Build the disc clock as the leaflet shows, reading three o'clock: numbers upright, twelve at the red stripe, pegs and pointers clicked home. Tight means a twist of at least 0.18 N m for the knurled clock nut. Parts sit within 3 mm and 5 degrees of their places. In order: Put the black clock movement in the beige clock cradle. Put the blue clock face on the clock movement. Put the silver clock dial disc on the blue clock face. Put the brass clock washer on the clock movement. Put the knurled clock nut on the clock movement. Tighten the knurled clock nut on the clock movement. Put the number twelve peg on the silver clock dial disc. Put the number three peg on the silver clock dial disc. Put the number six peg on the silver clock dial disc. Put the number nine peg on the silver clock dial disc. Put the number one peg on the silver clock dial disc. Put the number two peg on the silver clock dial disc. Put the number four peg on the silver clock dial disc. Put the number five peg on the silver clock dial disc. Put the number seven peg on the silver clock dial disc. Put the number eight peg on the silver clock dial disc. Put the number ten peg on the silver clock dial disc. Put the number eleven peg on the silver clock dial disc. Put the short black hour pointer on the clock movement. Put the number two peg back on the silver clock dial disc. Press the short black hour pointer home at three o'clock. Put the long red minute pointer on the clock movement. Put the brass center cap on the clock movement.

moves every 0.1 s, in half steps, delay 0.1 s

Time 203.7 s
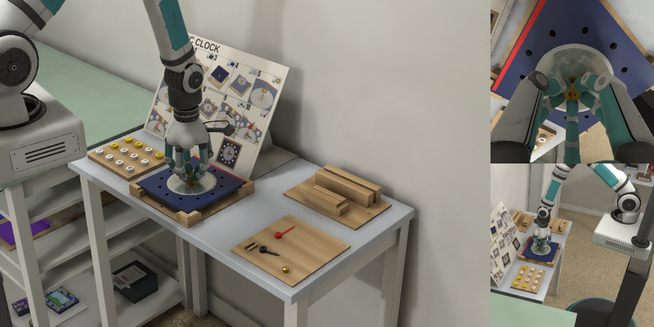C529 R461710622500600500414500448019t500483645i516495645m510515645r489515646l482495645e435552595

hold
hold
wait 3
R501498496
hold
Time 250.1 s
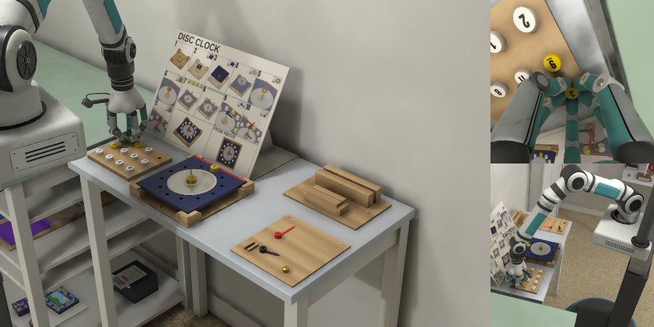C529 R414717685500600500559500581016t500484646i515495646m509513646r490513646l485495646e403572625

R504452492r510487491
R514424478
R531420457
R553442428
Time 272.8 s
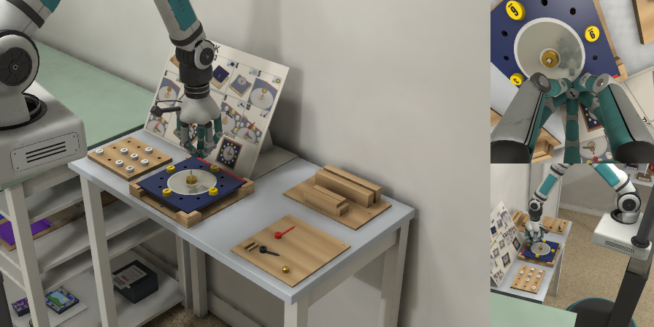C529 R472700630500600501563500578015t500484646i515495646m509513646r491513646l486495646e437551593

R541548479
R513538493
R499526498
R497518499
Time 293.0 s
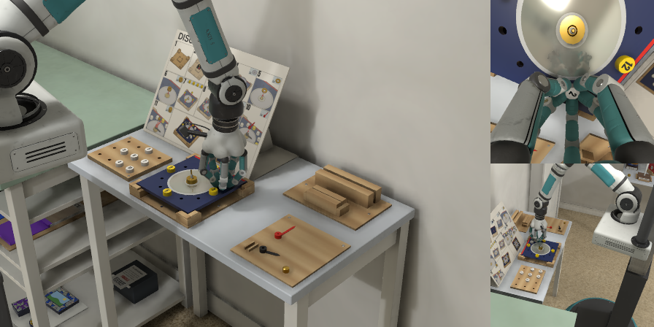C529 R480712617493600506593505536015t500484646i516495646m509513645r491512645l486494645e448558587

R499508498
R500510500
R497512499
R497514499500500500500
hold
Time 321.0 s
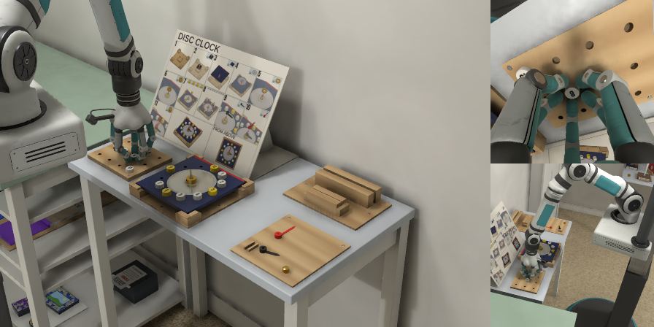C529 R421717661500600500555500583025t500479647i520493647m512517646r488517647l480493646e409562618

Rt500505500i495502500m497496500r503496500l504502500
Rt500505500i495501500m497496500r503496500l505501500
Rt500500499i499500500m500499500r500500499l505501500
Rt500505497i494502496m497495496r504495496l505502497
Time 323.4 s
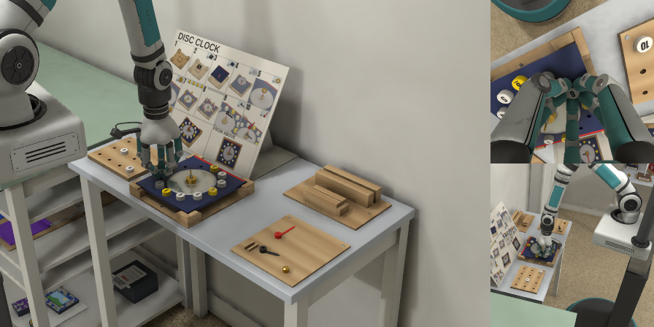C529 R443710627500600500555500583015t500485646i515495646m509513646r491513646l485496646e426550601

R499508498
R499510498
R499512498
R499512498
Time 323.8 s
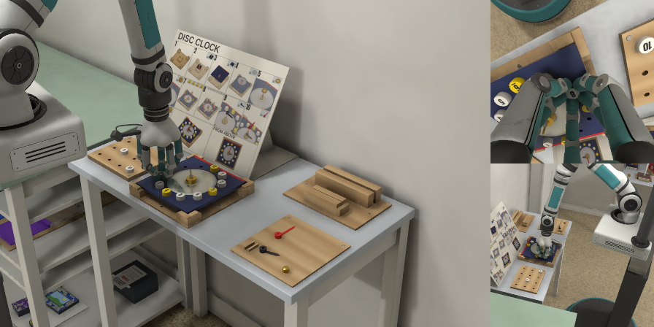C529 R443712627500600500555500583015t500485646i515495646m509513646r491513646l485496646e427552602

hold
R499506498
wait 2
R499500498t500505497i492503496m495493496r505493496l507502496
R499496498t500501500i499500500m500499500r500499500l501500500
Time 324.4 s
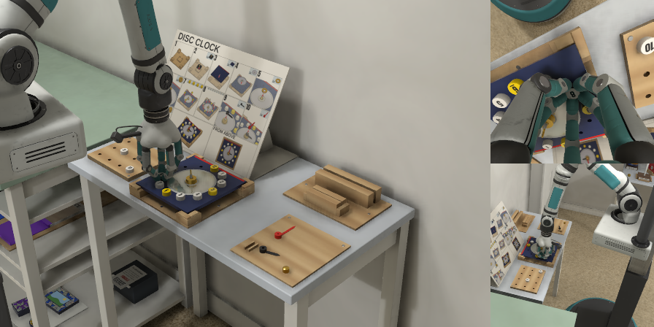C529 R443712627500600500555500583016t500484646i515495646m510513646r491513646l485495646e427552603

Rt500499500i501500500m500501500r500501500l499500500
R499494496m500501500
R497480499500498500500t500500499i501500499m500501499r500501499l500500499
R489466506500494500500t500499499m501501499l499500499
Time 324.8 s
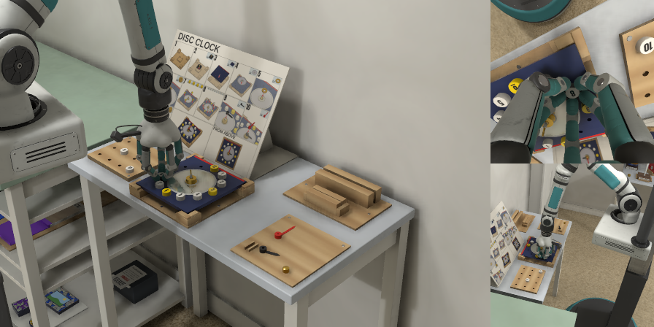C529 R443711627499600500555500584019t500483646i517495647m510515647r490514647l483495646e426551602

R461472527500486500500t500496500i503499500m502502500r498503500l497499500
R434488549500478500500
R419502565500474500500i503499501m502502501l497499501
R417512565500478500500l498499501
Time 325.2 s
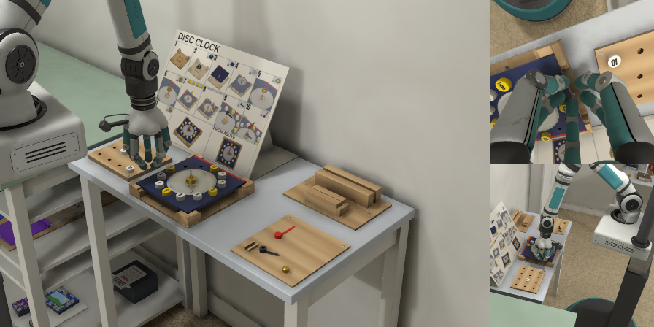C529 R430707637500600500542500591025t500479646i519494646m512516646r488517646l481494646e416549606

R436530546500486500500t500499500r499501500
R463542526
R484540510
R496528501
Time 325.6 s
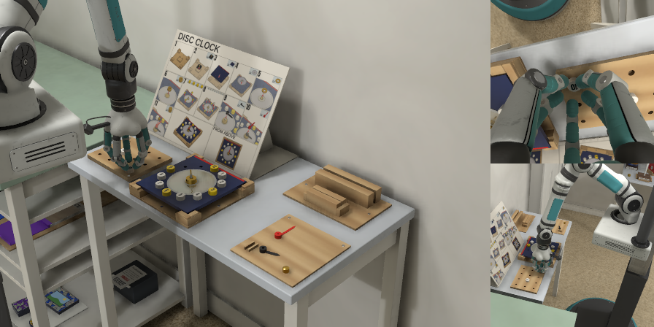C529 R421715644500600499536501593027t500479646i520494647m513517647r488517646l480494647e410556614

R499514498
hold
hold
Rt500501500i498501500m499499500r501499500l502500500
R499502498t500504500i495502500m497496500r502496500l505501500
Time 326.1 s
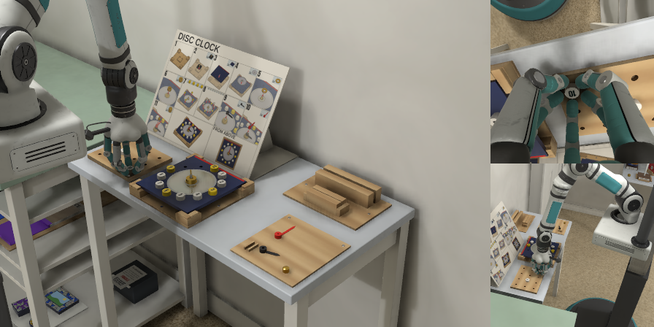C529 R421717644500600500536500593027t500479646i520494647m512517647r487518646l480494647e411557615

R499504498
R501504496t500504500i495502500m497496500r503496500l505502500
R501504496t500504500i499500500m497496500r503496500l501500500
Rt500499500i499500499m499499499r502498500l501500499
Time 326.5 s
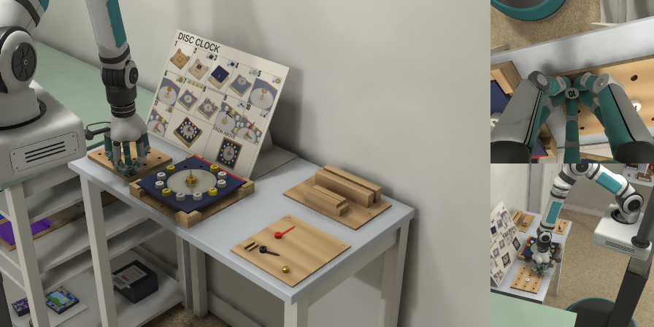C529 R421717644500600500536500593019t500482647i516495647m510514647r490514647l484495647e411557615

Rt500504498i492502496m496494496r504495496l507502496
R501502496t500509495i486505493m492490493r507491493l514505493
R499484496t500512494i482506490m490487491r509488491l517506490
R505464496t500511494i483505490m490487491
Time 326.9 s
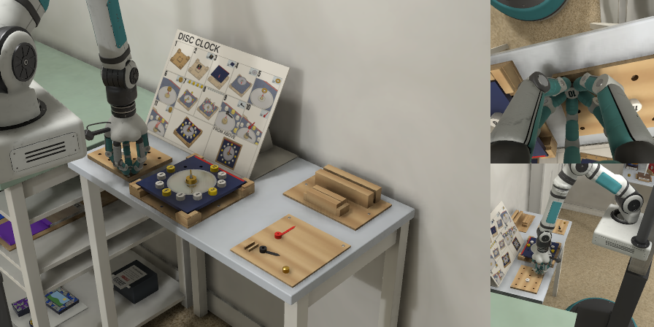C529 R421716644500600500536500593015t500484646i515496647m509512646r491513646l485495646e411556614

R530444494
R560436489
R595454486
R617480484m491487491
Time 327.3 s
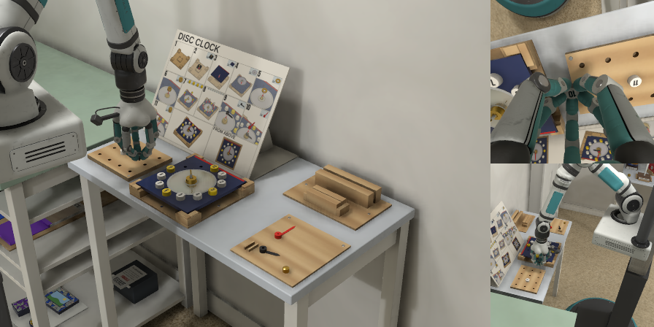C529 R433705643500600500536500593015t500484646i515496646m509512646r491513646l485495646e416549606

R624496484
R611502484
R571518490
R528534494
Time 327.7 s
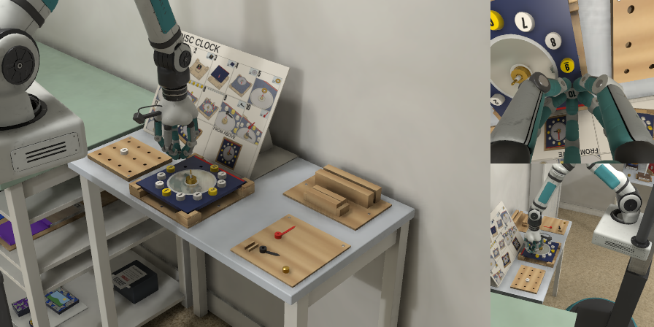C529 R456706640499600500536501593015t500484646i515496646m509512646r491513646l485495646e429553602

R506526498501500497500
hold
hold
hold
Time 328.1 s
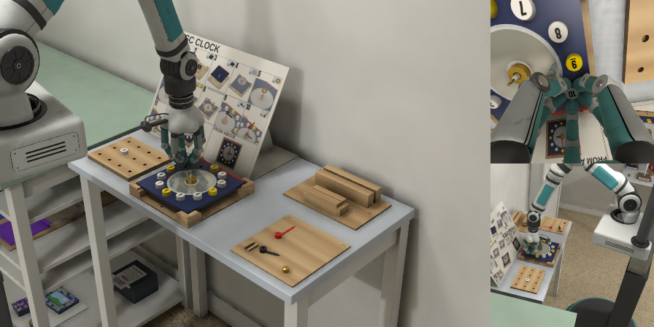C529 R457710640500600500536500593015t500484646i515496646m509512646r491513646l485495646e430556604

R497500499r508488491l517504490
R498504501
R500508500
R499510498
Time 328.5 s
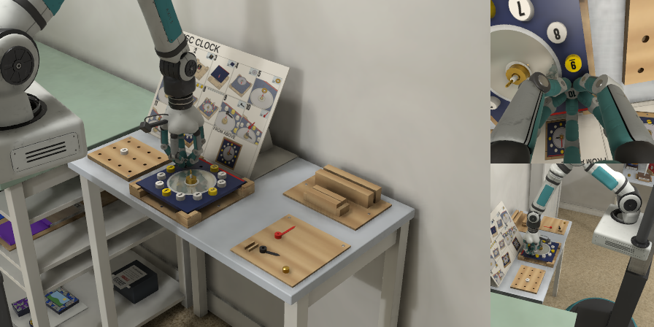C529 R456711640500600500536500593015t500484646i515496646m509512646r491512645l485495646e430556604

R499510498
R499512498
hold
Rr509488492l516506491
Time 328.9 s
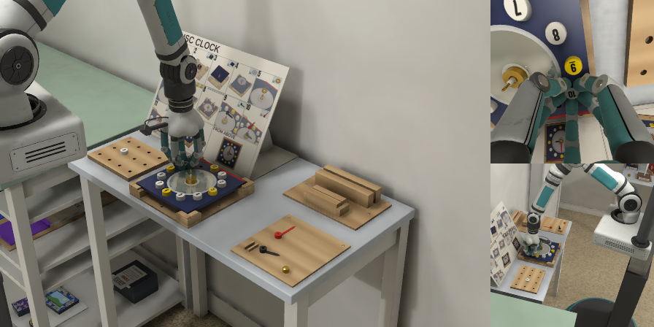C529 R456712640500600500536500593015t500484646i515496646m509512646r491512645l485495646e430558605

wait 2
R499502498t500505497i492502496m495493496r505494496l508503496
R499498498t500499500i499500500m500499500r500499500l501500500
R499496498i501500500m500501500r500501500l499500500
R499494498m500501500r500501500
R494476500500506500500t500500499i500500499m500501499r500501499l500500499
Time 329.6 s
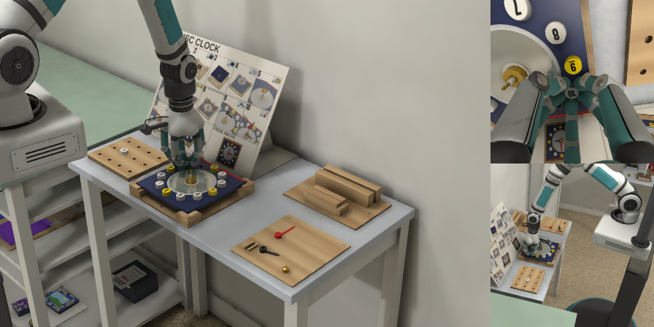C529 R456712640500600500536500593018t500482646i516495647m510513647r490513646l483494647e430557605

R482460509500512500500t500499499i501500499m501501499r499501499l500500499
R447470531500522500500t500498500i503499500m502503500r498502500l497499500
R413490554500532500500t500497501i504498501m503503501
R396502566500540500500r499502501
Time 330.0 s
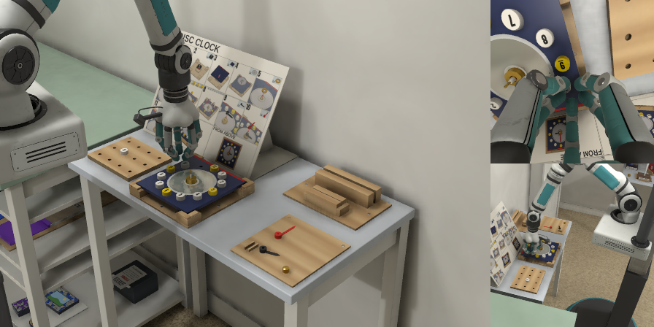C529 R448707645500600500548500588021t500481646i518495646m511515646r489515645l482494646e422553607

R393504570501544502500i502499500r499502501
R391504568503542501500m501501500l499500500
R394506567503536501500
R413524554501524502500
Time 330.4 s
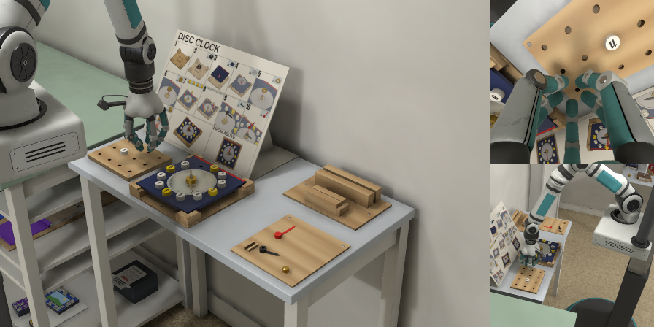C529 R425708661501600500572500569025t500479646i520493646m512517646r488516646l480493647e408556615

R439540538501512502500
R468542518
R491532503
R501516497
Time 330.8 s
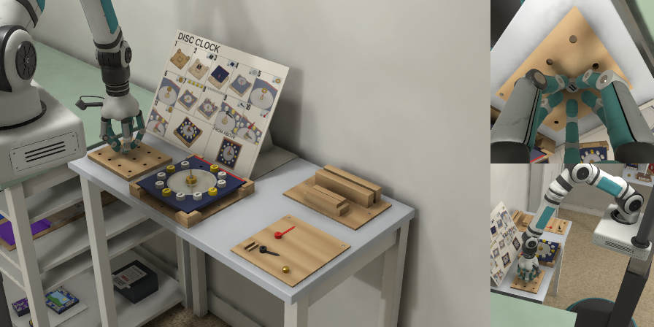C529 R413716668500600500578500563026t500479646i520493646m513517646r487517646l480493647e403564621

hold
R499498498
hold
Rt500502500i499500500m499499500r501499500l501500500
R501500497t500505500i496501500m497497500r503497500l505501500
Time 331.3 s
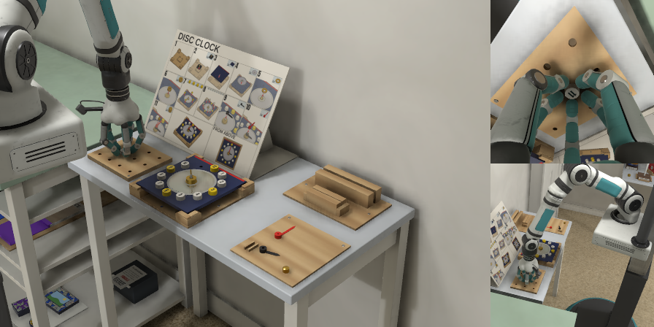C529 R414717668500600500578500563026t500479646i520493646m513517646r488517646l480494646e403564621

R501502497
Rt500505500i496502500m497496500r503496500l505502500
R499504498t500501500i496502500m497496500r503496500l505502500
Rt500499500i495502500m500499500r499500500l500501500
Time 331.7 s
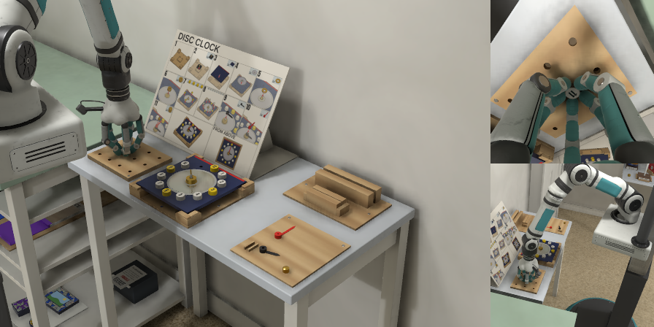C529 R414717668500600500578500563018t500483647i517495647m510514647r490514647l484494647e404564621

Rt500505497i494502496m496495496r504495496l506502496
Rt500510495i489503493m493490493r508490493l512505493
R499502496t500513493i485505490m490486490r511486490l517506490
R499486496m491487491
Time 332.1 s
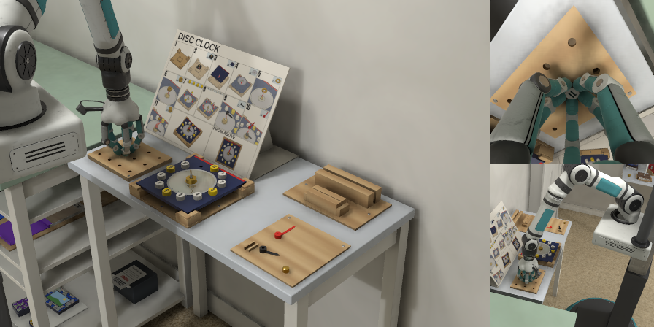C529 R414717668500600500578500563016t500485646i515495646m509513646r491513646l485495646e404564621

R504466494
R523444486m490487491l515505491
R546434473
R574454457
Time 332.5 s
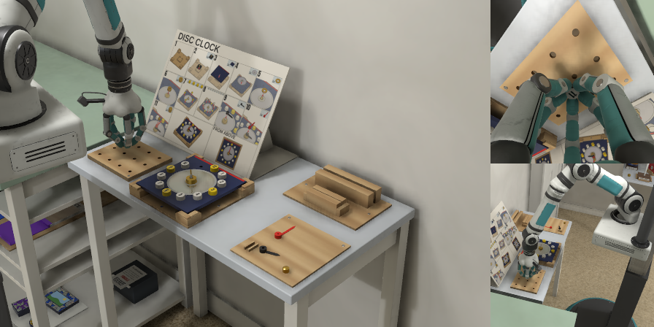C529 R419707666500600501578500563015t500485646i515495646m510513646r491513646l485495646e406556616

R597480444
R608494439
R608496440
R608496439
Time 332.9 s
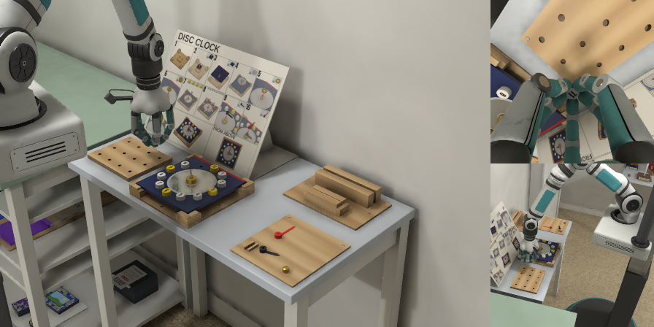C529 R441705654499600501578500563015t500485646i515495646m510513646r491513646l485495646e419553608

R606496439
R602498441
R589506447
R556520467
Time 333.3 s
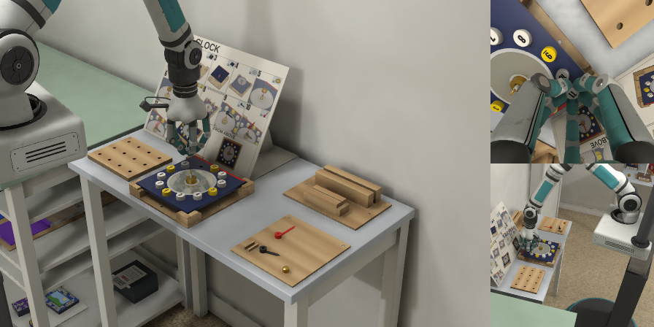C529 R463705642499600501578500563015t500485646i515495646m510513646r491513646l485495646e432554601

R523532488
R503524497
hold
Rm489488491r509486491
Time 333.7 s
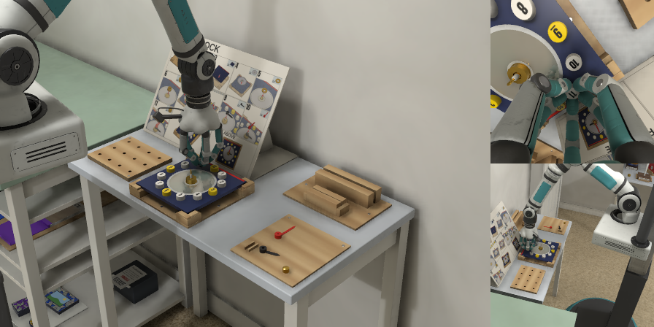C529 R466710640499600500578500563015t500485646i515495646m510513646r491513646l485495646e435558602

hold
hold
R499502498
R499504496
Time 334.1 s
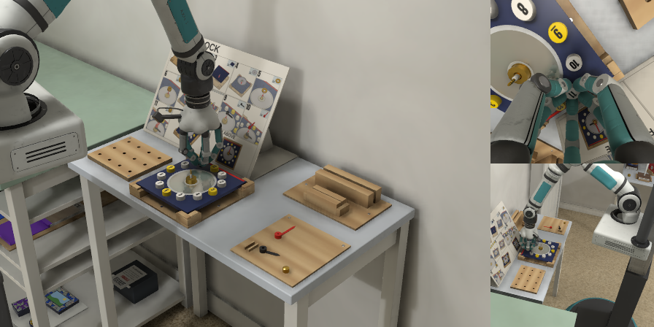C529 R466710640500600500578500563015t500485646i515495646m509513646r490513646l485495646e435558602

R499508496
R499510496
R499510498
R499512496
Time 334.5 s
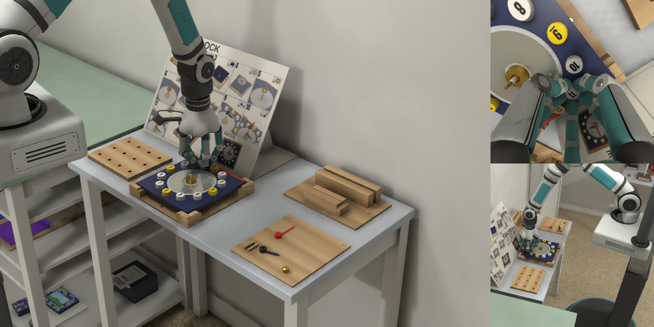C529 R466712640500600500578500563015t500485646i515495646m509513646r490513646l485495646e435559602

R499510496
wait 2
R499502496t500505497i493502496m495494496r505493496l508503496
R499498496t500499500i499500500m500499500r500499500l501500500
R499496496i501500500m500501500r500501500l499500500
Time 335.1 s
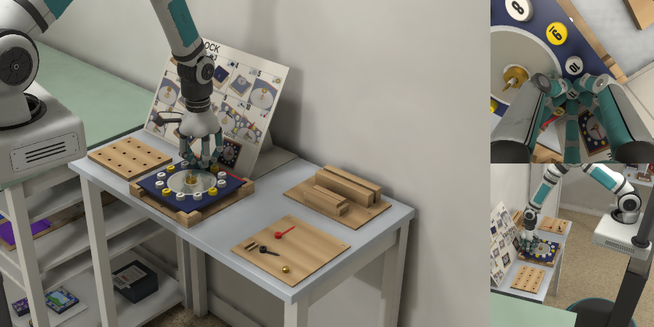C529 R466712640500600500578500563016t500484646i515495646m509513646r490513646l485495646e435560603

R499494496m500501500r500501500
R499478496t500499499i501500499m500501499r500500499l499500499
R502458493r499500499
R512446473499498498500t500496500i503499500m502502500r498502500l497499500
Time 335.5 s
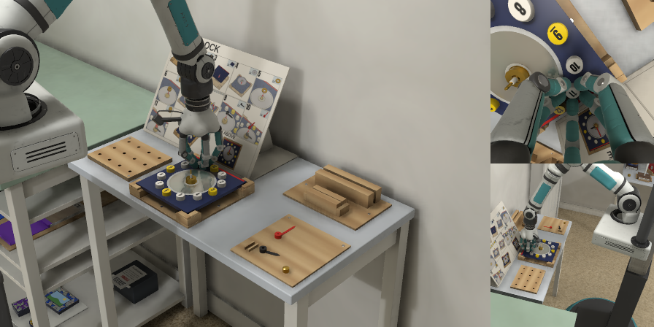C529 R466709640500600500578500563019t500483645i516495646m510515646r490515646l484495646e434556601

R524450447t500496501i504498501l496499501
R534470422500496500500m502502501r498503501
R541490407t500498501
R544500402500496500500m501501500
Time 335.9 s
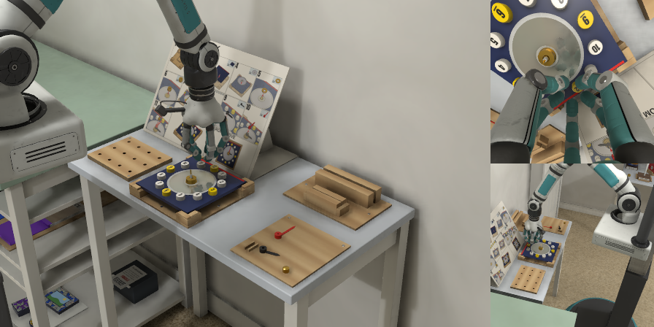C529 R472701627500600500576500565025t500479646i520494646m512517646r487517647l480494646e437549591

R543502400500494500500
R543502400500494500500
R545500399500494500500i501500500
R545500399497494499500
